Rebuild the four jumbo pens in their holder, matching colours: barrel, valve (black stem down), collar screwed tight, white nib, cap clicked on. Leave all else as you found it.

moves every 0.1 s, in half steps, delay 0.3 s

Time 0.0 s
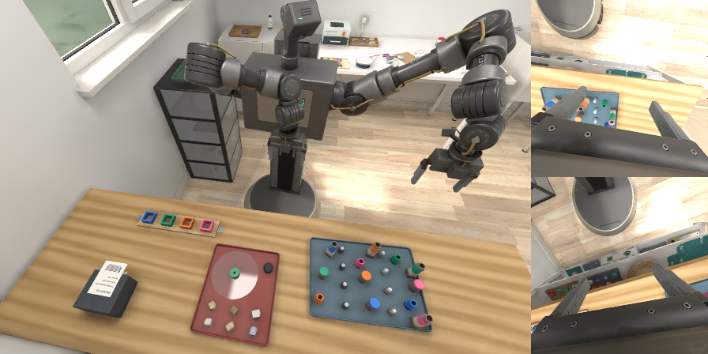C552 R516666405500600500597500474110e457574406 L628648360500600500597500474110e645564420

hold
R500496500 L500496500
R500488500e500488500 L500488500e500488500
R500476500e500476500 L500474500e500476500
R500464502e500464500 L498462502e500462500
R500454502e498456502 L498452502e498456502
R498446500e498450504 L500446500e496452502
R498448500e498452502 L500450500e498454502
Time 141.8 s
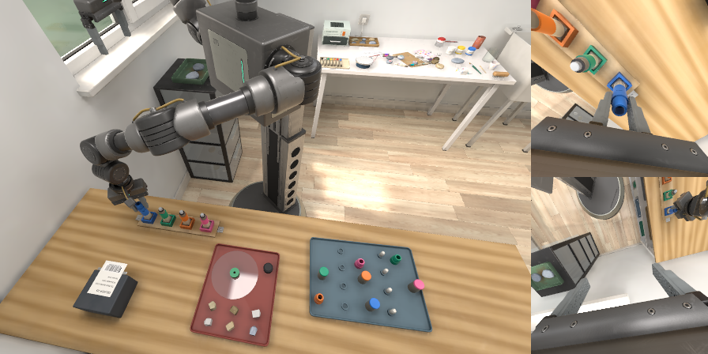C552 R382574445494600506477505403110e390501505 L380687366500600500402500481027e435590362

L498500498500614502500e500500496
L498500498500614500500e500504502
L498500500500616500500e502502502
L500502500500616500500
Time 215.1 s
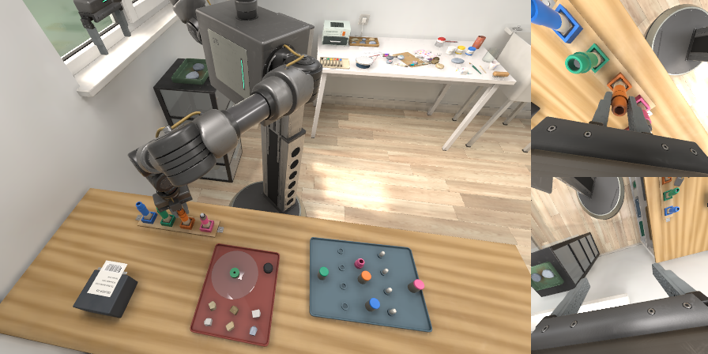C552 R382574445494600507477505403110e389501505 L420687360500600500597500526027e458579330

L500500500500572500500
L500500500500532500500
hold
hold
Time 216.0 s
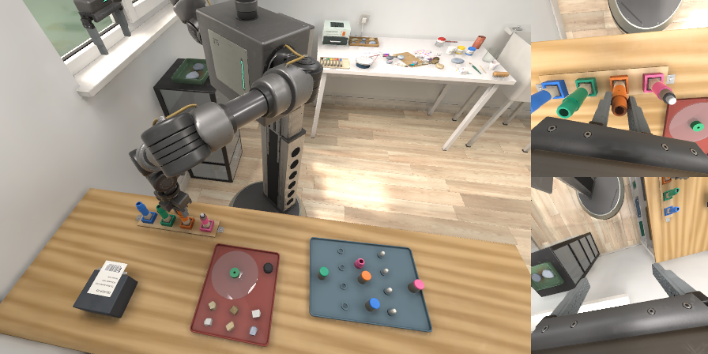C552 R382574445494600507477505403110e389501505 L420687360500600500590500455027e456575333

L500500500500478500500
L500500500500436500500
L502500500500402500500
L502500500500390500500
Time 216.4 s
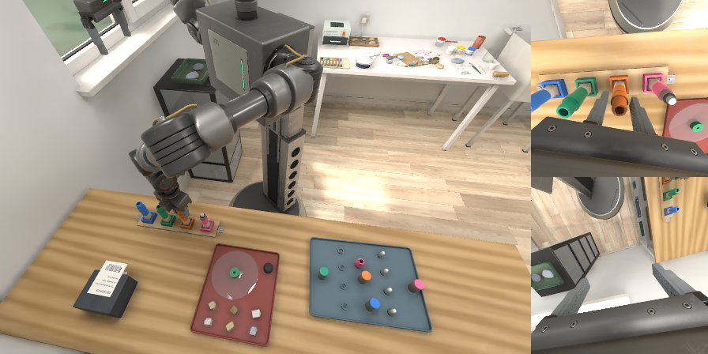C552 R382574445494600507477505403110e389501505 L420687360500600500592500460037e456576332

L500500498500388500500
L500500500500388500500
L500500500500386500500
L502500500500386500500e505520494
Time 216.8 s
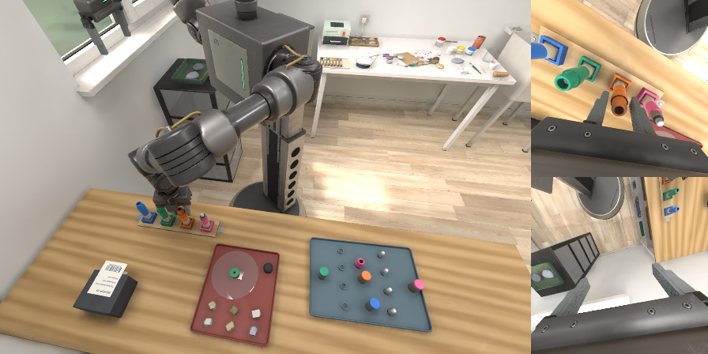C552 R382574445494600507477505403110e389501505 L420687360500600500596500529037e459581330

L500500500500386500500
L500500500500388500500
L500500500500388500500
L500500500500386500500
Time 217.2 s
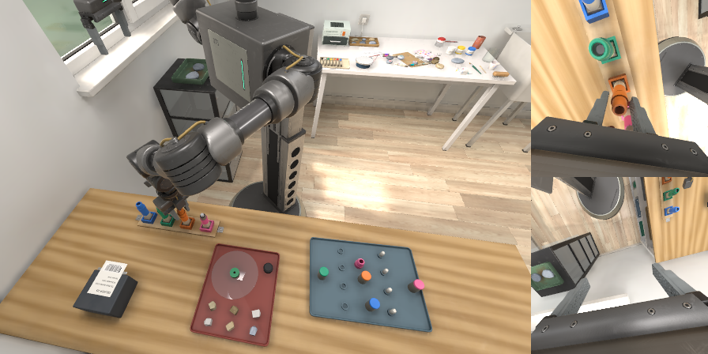C552 R382574445494600506477505403110e389501505 L420687360500600500547500588037e461585328

L502500500500386500500
L500500500500388500500
L500500500500388500500
L500500500500388500500e502514500
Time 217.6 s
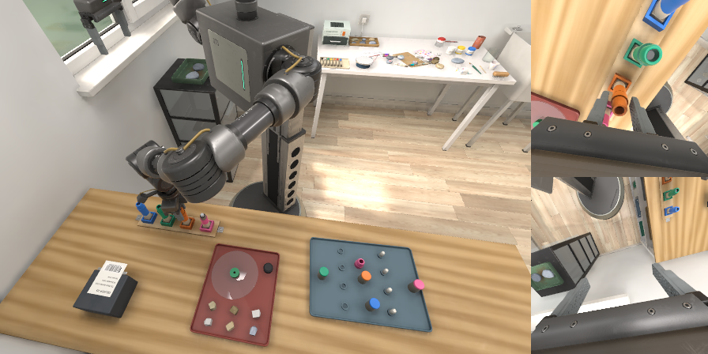C552 R382574445494600507477505403110e389501505 L420687360500600500471500596037e463590327

L500500500500386498500e498498502
L500500500500386500500e494494503
L500500500500386500500e500498500
L502500500500386500500e502498498
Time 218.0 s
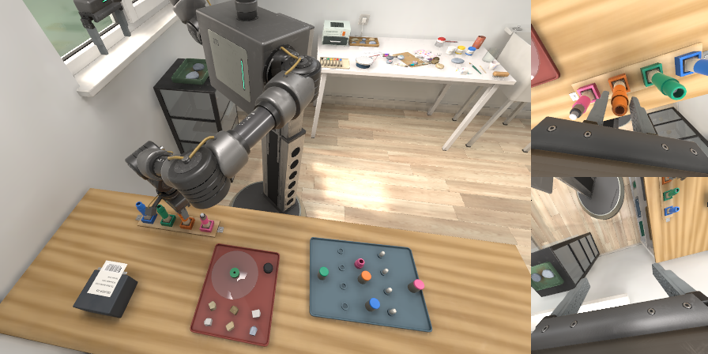C552 R382574445494600507477505403110e389501505 L420687360500600500413500549037e464593327

L500498500500388500500
L500500500500388500500e500496500
L500500500500388500500e500496500
L500498500500388500500
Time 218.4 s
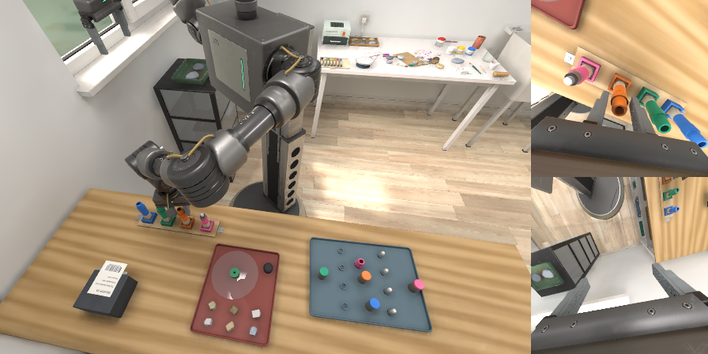C552 R382574445494600507477505403110e389501505 L420687360500600500404500473037e464593327

L500500502500400500500e496496502
L500500500500426500500
L500500500500456500500
hold
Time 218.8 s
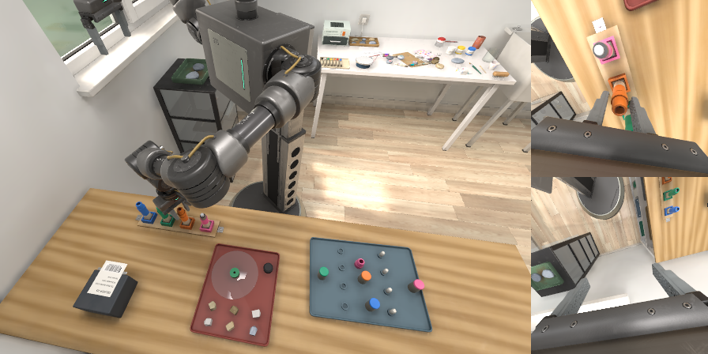C552 R382574445494600506477505403110e389501505 L420687360500600500448500414037e464593327

hold
L500500500500500500500
L500500500500500500463
hold
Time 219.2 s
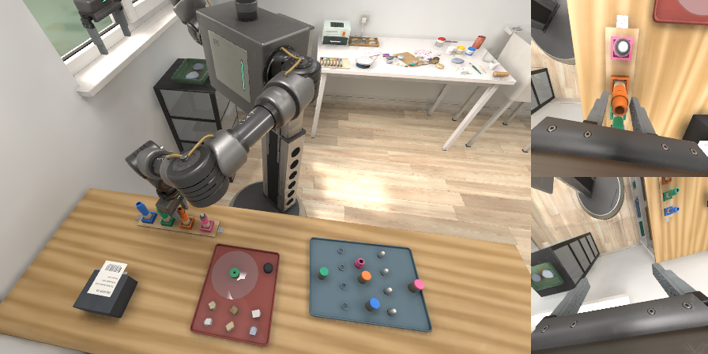C552 R382574445494600506477505403110e390501505 L420687360500600500466500406037e463592327

hold
hold
hold
hold
L500500500500524500500
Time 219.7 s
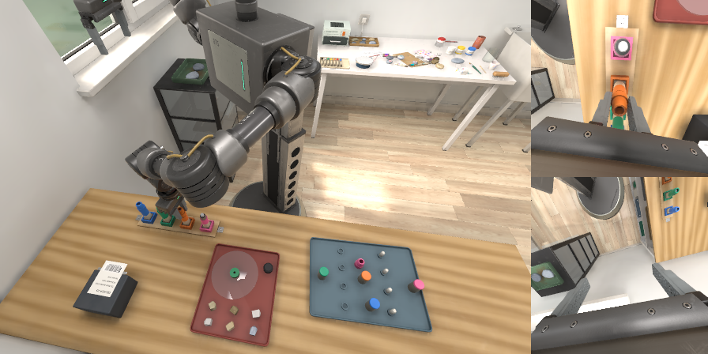C552 R382574445494600507477505403110e390501505 L420687360500600500466500406027e463593327

L500500500500566500500e496480502
L500500500500602500500
L500500500500614500500
L500500500500616500500
L500500500500618500500e489470507
